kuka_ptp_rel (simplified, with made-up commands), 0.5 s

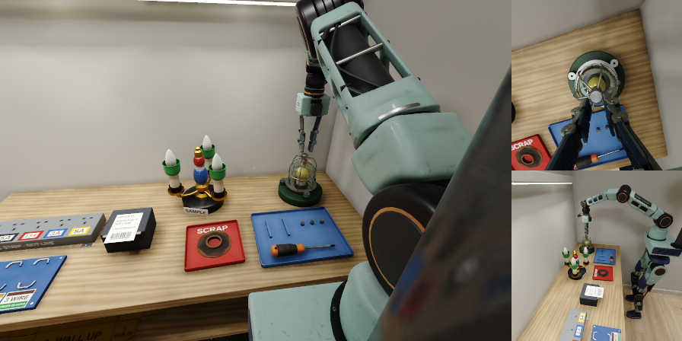R joints -4 58 -30 58 27 69 -23, 672 -114 217, 1 0 -100, -1 -100 0, 22. Torso joints 454. Base. Camera -87 187 580, 85 -13 -51, -14 -99 2

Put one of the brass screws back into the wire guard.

PTP_REL {A1 -7.69, A2 -6.42, A3 -6.27, A4 17.89, A5 4.71, A6 -7.13, A7 28.15}
GRIP(21.8)
